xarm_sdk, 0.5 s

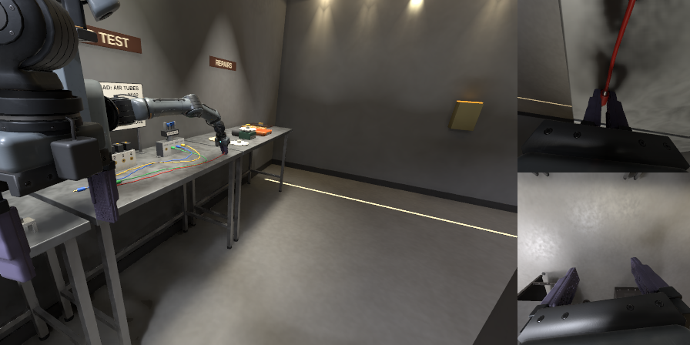R 531 -408 297, 0 0 -100, 0 100 0, 94. L 248 938 18, 7 40 -92, -98 18 0, 14. Base. Camera 776 -585 470, -17 92 -35, 98 20 7
right.set_servo_cartesian([530.7, -408.0, 297.1, 180.0, 0.0, -180.0])
right.set_gripper_position(850)
left.set_servo_cartesian([248.1, 937.6, 18.4, -179.9, 23.7, -100.3])
left.set_gripper_position(130)
base.move(0.0, 0.0, 0.0)

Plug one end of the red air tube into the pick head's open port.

left.set_servo_cartesian([214.6, 934.8, 72.3, -179.9, 23.8, -89.5])
left.set_gripper_position(0)
